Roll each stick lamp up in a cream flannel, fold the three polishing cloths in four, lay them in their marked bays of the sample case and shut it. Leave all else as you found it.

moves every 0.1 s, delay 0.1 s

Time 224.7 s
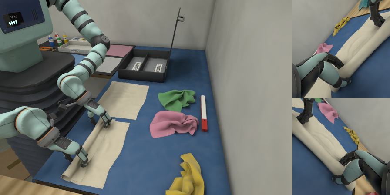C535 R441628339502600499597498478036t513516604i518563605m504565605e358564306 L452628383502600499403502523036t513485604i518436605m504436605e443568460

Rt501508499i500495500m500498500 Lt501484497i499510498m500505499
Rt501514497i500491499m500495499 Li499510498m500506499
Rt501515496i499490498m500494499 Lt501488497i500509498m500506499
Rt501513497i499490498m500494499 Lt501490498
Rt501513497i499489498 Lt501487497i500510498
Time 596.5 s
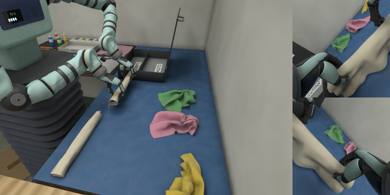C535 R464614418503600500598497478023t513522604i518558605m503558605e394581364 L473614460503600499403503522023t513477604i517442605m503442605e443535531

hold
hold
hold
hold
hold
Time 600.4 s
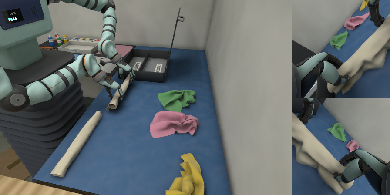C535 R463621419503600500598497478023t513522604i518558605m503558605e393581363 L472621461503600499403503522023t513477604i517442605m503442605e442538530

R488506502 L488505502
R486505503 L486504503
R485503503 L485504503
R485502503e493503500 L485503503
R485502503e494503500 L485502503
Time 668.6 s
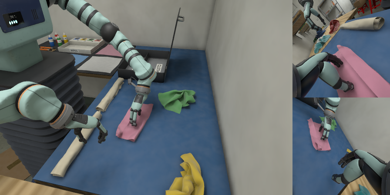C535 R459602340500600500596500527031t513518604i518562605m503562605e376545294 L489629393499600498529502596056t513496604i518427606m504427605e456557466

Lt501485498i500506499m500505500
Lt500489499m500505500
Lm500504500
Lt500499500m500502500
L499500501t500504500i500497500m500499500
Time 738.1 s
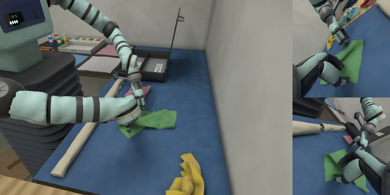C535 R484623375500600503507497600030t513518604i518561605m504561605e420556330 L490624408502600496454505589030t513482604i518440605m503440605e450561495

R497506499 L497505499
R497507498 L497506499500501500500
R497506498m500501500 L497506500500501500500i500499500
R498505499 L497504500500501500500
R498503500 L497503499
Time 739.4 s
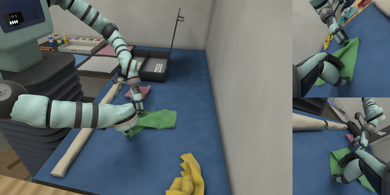C535 R483629374500600504507496600030t513518604i518561605m504561605e419559332 L489629407502600496456505590031t513482604i518439605m503439605e449563493

hold
L499500500t500501500
R499500500
Rt499499500
Rt500502500i500499500 L499501500t500498500i500502500m500501500
Rt500506499i500496499m500498500 Lt501493499i500505499m500502499
R499500501t500510498i500493498m500497499 L500500500t501489498i500508498m500504499
Rt501512498i500493499
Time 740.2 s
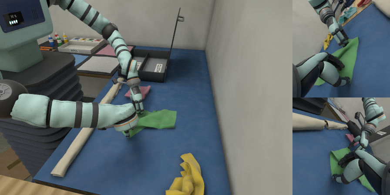C535 R483629374500600503507497600028t513519604i518559605m504561605e419559332 L489629407502600496456504590028t512481604i518442605m503440605e449563493

Rt501512497i500494499m500496499 Lt501489498i500506499m500504500
R499500501t501508498 Li500503500
Rt500503499 L499500500t500498500i500501500
Rt500498501i500501501m500499501 Lt500501501i500499501
R499499500t499496502i500502501m500500501 Lt500503501m500501500
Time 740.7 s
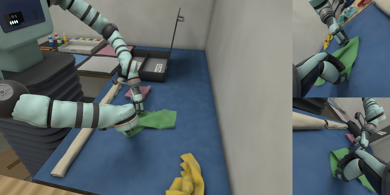C535 R483630374500600504507496600011t514531602i518552604m504556604e419559333 L489630407502600496456505590012t513470602i518448604m503444605e449563493

R499500500t499496502 L499500500
L499501500t500504501
Rt499495502 Li500499500
Lt500505502
R499500499
Li500499501
R499500500t499493501i500502500 Lt500506502i500498501m500499501
Rt499492502i500504501m500501501 L500501500t500508502i500497501m500498501
Rt499492502 Lt500508501i500497500m500498500
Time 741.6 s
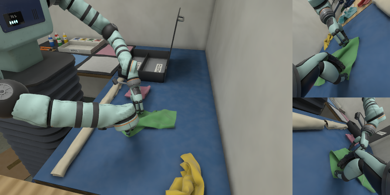C535 R483629375500600504507496600013t513529603i518554605m504556605e419559333 L489629407502600495456505590013t513471603i518446605m503445605e449563493

Rt499491501m500501500 L499501501t500509501m500498500
Rt499489501 Lt500510501
Rt499488502 Lt500511502i500499500
Rt499488502 Lt500511502
Rt499490502i500499500m500499500 Lt500507502i500501500m500501500
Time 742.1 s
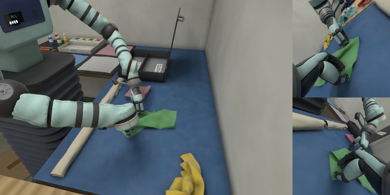C535 R483629375500600504507496600019t513525603i518557605m504557605e419559333 L489629407502600495456505590019t513474603i518443605m503442605e449563492

R499501499
Rt500497501i500498500m499500500 L500502501t500503501
R499501499t500504500i500495499m500499500 Lt500497500i500504499m500502500
R499500499t501510498i500492498m500497499 L499501500t500492498i500507498m500503499
Rt501511497i500492498m500496499 Lt501490498i500508498m500504499
R499501501t501511497i500494498m500496499 L500501500t501489497i500507498m500504499
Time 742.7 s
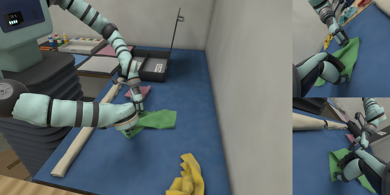C535 R483629375500600503507497600015t513526604i518552605m504556605e419559333 L489629407502600496456505590016t513474604i518447605m503445605e450563492

Rt500506498
Rt500501500i499500500 L500500499t500495499i500502500m500502500
R499500500t500497501i500502501 Lt500501501i500499501
Rt500495502i500503502m500500501 L499500500t500503501i500498501m500500501
Rt499494502 Lt499504501
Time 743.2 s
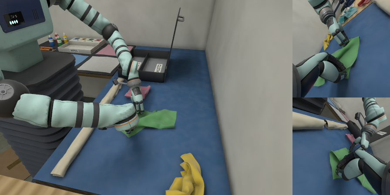C535 R483630375500600504507496600002t514535602i517547603m504552604e419559333 L489630406502600496456505590002t514465602i518452603m503449604e449563492

Ri500503501 Lt499505502i500498501
R499501500 Lm500499501
Rt499495502i500503501 Lt499505502i500498501
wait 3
L499500500t499506502i500498501
Lt499504502
L500500499t500500501i500501500m500501500
Lt500496499i500504499m500502500
L500499500t500497499
Lt501493497i500506498m500503499
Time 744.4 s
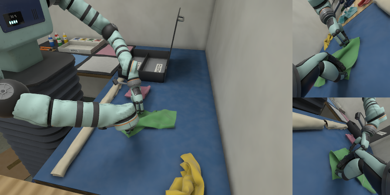C535 R483630375501600504507496600005t513533603i517549604m504552605e419559333 L489629406502600496456505590004t513466603i518451605m503450605e450563492

L500499499t501493498m500503499
Lt501492497i500505498m500503499
L499500499
Lt500492497i499505498m500503499
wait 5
R499497499t499494502
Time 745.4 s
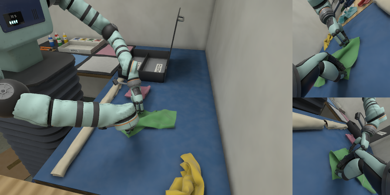C535 R483630375500600504507496600005t514533603i517549604m504552605e419559333 L489630406502600496456505590000t513465603i517454604m503452604e450563491

R499495499t499493502i500504501m500501501
R499494500t500493501i500504501m500503501
R499493500t500496500m500502500
R499495499t500494500i500506500m500505500
R499497498t500498500i500502500m500501500
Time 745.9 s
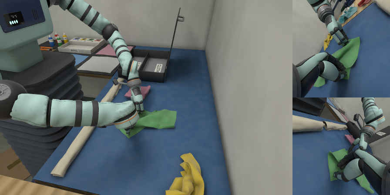C535 R483627375500600504507496600016t513525605i517554606m504554605e419558332 L489630406502600496456505590000t513465603i517454604m503452604e450563492

R499498496t500494500i500506500m500506500
R499498495t500498500i500502500m500502500
R499499496501500500500t500493500i500507500m500507500
R499499497t500494500i500506500m500506500
R499501499m500505500
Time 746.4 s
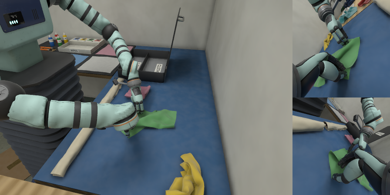C535 R483627373500600505507495600029t512519605i517561606m503561605e418558331 L489630406502600496456505590000t513465603i517454604m503452604e450563492

R499503500
R499504500
R499504500
hold
R498501500
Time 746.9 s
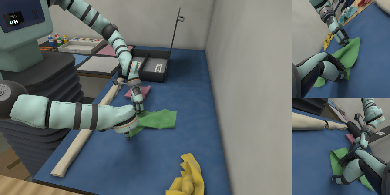C535 R483629373500600505507495600037t512514605i517564606m503564605e418559332 L489630406502600496456505590000t513465603i517454604m503452604e450563492

hold
hold
Rt501500500
hold
hold
R499500500
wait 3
Rt501501500
R499501500i500499500
Rt501505500i500496500m500498500
Rt501509499i500493499m500497499
R498500501t501514498i500491498m500495499
Rt501511498i500494498
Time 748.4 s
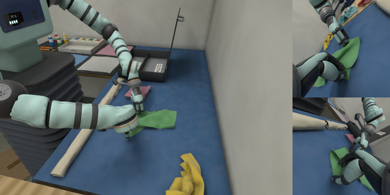C535 R483629373500600504507496600035t513515604i517561606m503563605e419559332 L489630406502600496456505590000t513465603i517454604m503452604e450563491

R499500501t501511498i500494499m500496500
R499499501t500503500i500499500
R499499501t499499501i500500501
R499500500
Rt499497501m500499500
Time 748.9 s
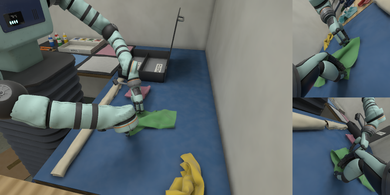C535 R482630374500600505507495600017t514527603i517555605m503558605e418559333 L489630406502600496456505590000t513465603i517453604m503452604e450563492

Rt499497501
R499500500t499496501i500501500
Rt499495501i500502500
R499500500t499495501i500503500m500501500
R499500501t499496501
Rt499497501
Rt500502500i500497500m500499500
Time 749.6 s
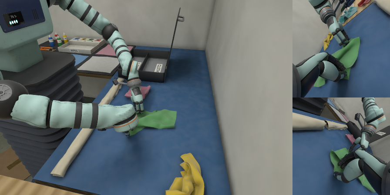C535 R482629374500600504507496600020t513525603i517557605m503558605e418559333 L489630406502600496456505590000t513465603i517453604m503452604e450563491

R500500500t500507499i500494499m500497500
Rt500511497i500492498m500496499
R499500501t500511497m500496499
Ri500496499
R499499501t500502500
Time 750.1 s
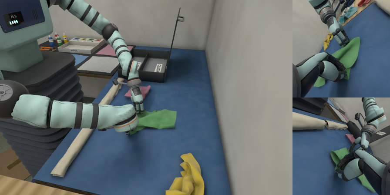C535 R483630374500600504507496600005t514534601i517550603m503554604e419559333 L490630406502600496456505590000t513465603i517454604m503452604e450563492

Rt499488503i500506502m500502501
Rm500502502
Rt499489503m500503502 L499499500
Rt499490503i500502501m500501501
Rt499490503
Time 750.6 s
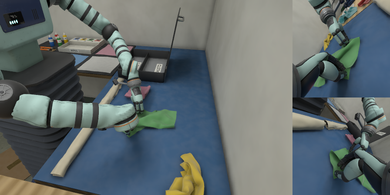C535 R483629375500600505507495600013t513529603i517555605m503555605e419559333 L489630406502600496456505590000t513464603i517453604m503452604e450563492

Rt499490502 Li500506498
Rt499489502 Lt501492497
Rt499488502
Rt499488502
Rt499487502
Rt499490502i500499500m500499500
Rt499498500i500498499
R499500498t500505499i500495499m500497499
Rt501510497i500493498m500496498
Rt501510497i500494498
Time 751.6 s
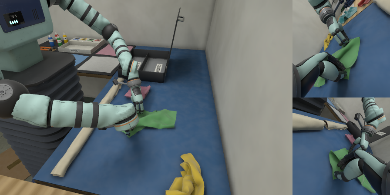C535 R483629375500600504507496600013t513528604i517553605m504554605e419559333 L489630406502600496456505590000t513464603i517454604m503452604e450563492

Rt501509497i500495498m500497499
R499499502i500497499
Rt500503499m500498500
Ri500498500
R499499500t499491503i500506502m500503501
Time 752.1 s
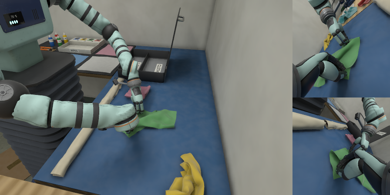C535 R483630375500600505507495600000t514537601i518547603m504549604e419559333 L489630406502600496456505590000t513465603i517454604m503452604e450563492

Rt499495502i500503501m500502501
R499500501t499492503i500503502m500501502
Rt499497502i500501501m500501501
Rt500503500i500498500m500499500
R499500499t500508497i500495498m500497499
R499500500t500509497i500494498
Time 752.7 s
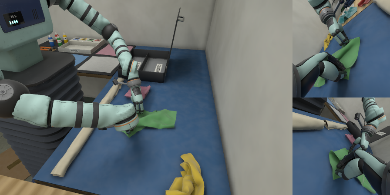C535 R483630375500600505507495600003t514534603i517549605m504550605e419559333 L489630406502600496456505590000t513465603i517454604m503452604e450563492

hold
hold
Rm500498500
R499498500t500496503i500500502m500498502 L499498500
hold
R499499500t500498502i500498501m500497501 L499499500
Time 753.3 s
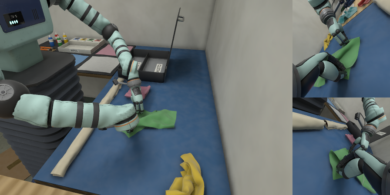C535 R483630375500600505507495600000t513538602i518546604m504547604e419559333 L489629406502600496456505590000t513465603i517454604m503452604e450563492

Rt500502501i500495500m500495500
Rt500503501m500495500
Ri500494499m500499500
Rt500504499i500496499m500498499
Rt501510497i499490497m500495498
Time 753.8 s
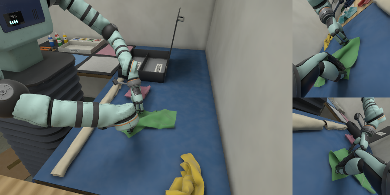C535 R483629375500600505507495600000t512537605i518545606m504543606e419559333 L489629406502600496456505590000t513465603i517454604m503452604e450563492

Rt501514495i498487495m500493497
Rt502516494i498486494m501493497
hold
Rm501495498
Rt502516494
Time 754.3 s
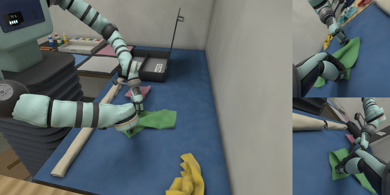C535 R483629375500600504507496600000t512539605i520542605m504540605e419559333 L489629406502600496456505590000t513465603i517454604m503452604e450563492

hold
R499499501t502515495
R499496501t501508497i497493497m500499499
R499493500t500502499i497497499m500501500
R499492500t500491500i498505500m499508500
R499493500t500497500i499500500m500503500
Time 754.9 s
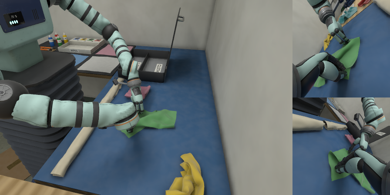C535 R483628375500600504507496600000t513538605i519543606m504540605e419559332 L489630406502600496456505590000t513465603i517454604m503452604e450563492

R499495500500502500500t500493499i500507500m500508500
R499497500500504500500t501499499i500504500m500501500
R499498501500507500500t501494500i500508500m500506500
R500499500500510500500t500498500i500502499m500502500
R500499500500512500500t500493500i500506499m500507500
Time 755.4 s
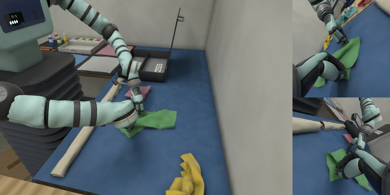C535 R483627375500600504514496599003t513532604i518548606m504547605e417559330 L489630406502600496456505590000t513465603i517454604m503452604e450563492

R500498500500514500500t500497500i500502500m500503500
R501498500500516500500t500494500i500505500m500506500
R501499501500516500500t500497500m500503500
R500499500500516499500t500495500i500504500m500504500
R501498500500516499500t500497500
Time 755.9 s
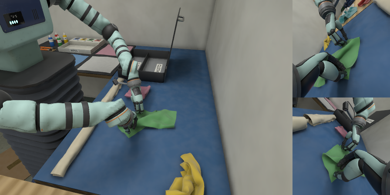C535 R484627375501600504540496592016t513525604i518554605m504554605e413560325 L489630406502600496456505590000t513465603i517454604m503452604e450563492

R501498500500516500500t500496500i500504500m500504500
R500499500500514500500t500497500
R500499501500512500500t500496500i500504500m500503500
R500498501500510500500m500503500
R500498500500507500500t500496500i500503500m500503500
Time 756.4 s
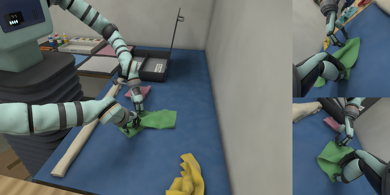C535 R485627375502600503564496577025t512520604i518558605m504559605e410560322 L489630406502600496456505590000t513465603i517454604m503452604e450563492

R499499500499504500500
R499502500
R499504500
R499505500
R499504500
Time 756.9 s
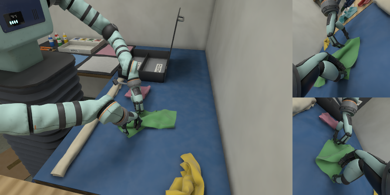C535 R485628375502600502569497572032t512517604i518561605m504562605e409561322 L489630406502600496456505590000t513465603i517454604m503452604e450563492

R499501501
hold
hold
hold
R499500500t501501500
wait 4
R499501501
Rt501501500
R499500500i500499500m500499500
Rt501504500i499498500
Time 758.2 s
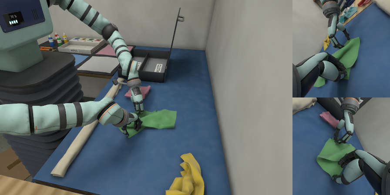C535 R485629375502600502569497572032t512517604i518561605m504561605e409562323 L489630406502600496456505590000t513465603i517454604m503452604e450563492

R499500501t501509499i499494499m500497499
Rt501514497i499492498m500496499
Ri500493498m500496499
R500500501t501510498i500495499m500497500
R500500501t500502500i500499500
Rt500498501i500501501
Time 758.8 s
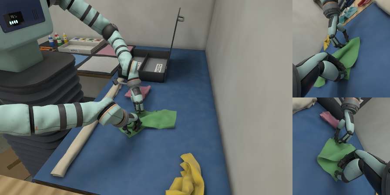C535 R485630375502600502569497572013t513529602i517553603m504557604e409562323 L489630406502600496456505590000t513465603i517454604m503452604e450563492

Rt500496501
R499500500t500496501
Rt499495502i500501501
Ri500502501m500500501
R499501500t499495502
R499501500
R499501500t499493501i500503500m500502500
Rt499492501i500504500
R499500500
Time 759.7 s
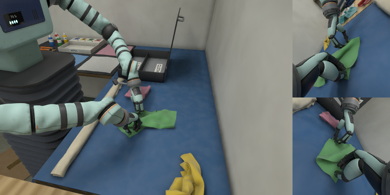C535 R486629376502600502569497572014t513528603i517554605m504555605e409562324 L489630406502600496456505590000t513465603i517454604m503452604e450563492

Rt499491502m500502501
Rt500493502i501501501m500500501
Rt500498501
Rt500503500i500496500m500499500
R498501499t500505499i500494499m500497499
hold
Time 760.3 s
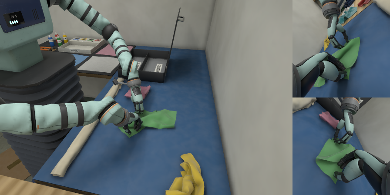C535 R486629376502600502569497572018t513526603i518558606m504557605e410562324 L489630406502600496456505590000t513465603i517454604m503452604e450563492

R499501500
R500500501
Rt501507499i499497499m500498500
R500500502i499497499
hold
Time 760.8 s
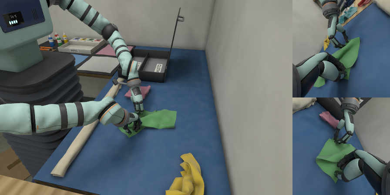C535 R486629376502600502569497572011t513529603i517551604m504553604e410562324 L489630406502600496456505590000t513465603i517454604m503452604e450563492

R500500501t500504499i500499500m500499500
Rt500501500i501500500
Rt499499500i501501500
Rt499498501i500502501
Rt499497501i500503501
Rm500501501
R499501500
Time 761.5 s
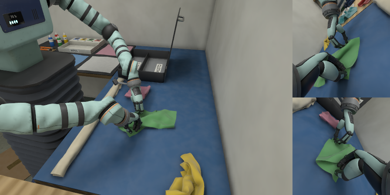C535 R486629376502600502569497572009t513531603i518552605m504552605e410562324 L489629406502600496456505590000t513465603i517454604m503452604e450563492

Rt499497501
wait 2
L499495501
L499492503501499500500
L499490504
L499489505500499500500
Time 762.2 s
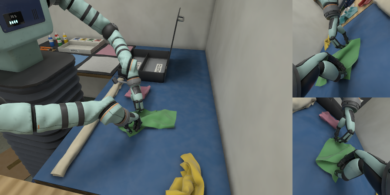C535 R486629376502600502569497572009t513531603i518553605m504552605e410562324 L489627407502600496455504589000t513465603i517454604m503452604e450562493

R499500500 L499490505500498500500
L498492505501498500500
L498493506501498500500
R499501499 L497494507500498500500
L496495508500498500500
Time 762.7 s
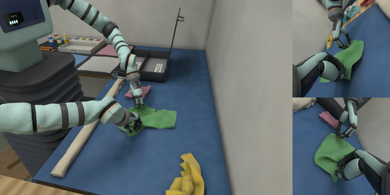C535 R486629376502600502569497572010t513530604i518553605m504552605e410562324 L489623410502600497452503588000t513465603i517454604m503452604e449561496

L496495510500497500500
L496496511500497500500
R499500500 L496496510500497500500
L496496510500497500500
L495496511500497500500
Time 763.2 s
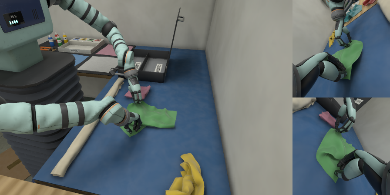C535 R486629376502600502569497572010t513530604i518553605m504552605e410562324 L487621415502600497447504585000t513465603i517454604m503452604e447562502

L495496511500497500500
L495497511500497500500
L495497510500498500500
L496497508500498501500
L497498506500498500500
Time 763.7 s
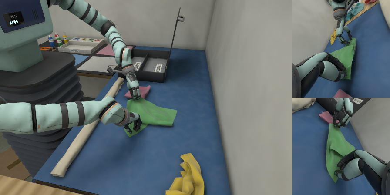C535 R486629376502600502569497572010t513530604i518553605m504552605e410562324 L484620421502600497443504582000t513465603i517454604m503452604e443562508

L497498505500498500500
L498498504
hold
hold
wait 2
R499495499
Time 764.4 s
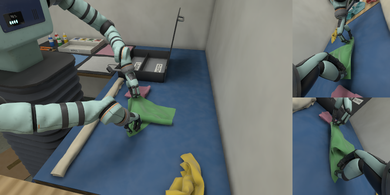C535 R486629376502600502569497572010t513530604i518553605m504552605e410562324 L484620423502600497441503581000t513465603i517454604m503452604e442562510

R499492499t499496501i500501500m500501500
R499490500t500495501i500502501m500502500
R499490500t500495500m500503500
R498492500500502500500t500495500i500502500m500503500
R498494500500504500500t500498500
